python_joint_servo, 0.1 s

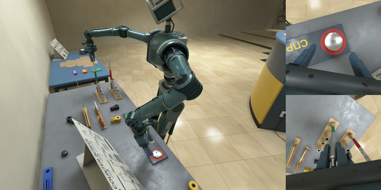R joints 103 31 -106 55 105 -89 -133, 604 -282 327, -1 0 -100, -43 -90 0, 15. L joints 70 87 -112 103 82 -75 10, 206 485 76, -44 7 -90, 17 99 0, 82. Torso joints 488. Base. Camera 308 999 721, -10 -85 -52, -99 11 0
right.servo_j([1.793, 0.547, -1.856, 0.953, 1.826, -1.554, -2.319])
right.gripper.move(0.015)
left.servo_j([1.216, 1.510, -1.962, 1.805, 1.436, -1.305, 0.172])
left.gripper.move(0.082)
torso.move(0.488)
base.move(0.000, 0.000, 0.000)

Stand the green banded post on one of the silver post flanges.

right.servo_j([1.849, 0.525, -1.875, 0.915, 1.859, -1.604, -2.338])
right.gripper.move(0.000)
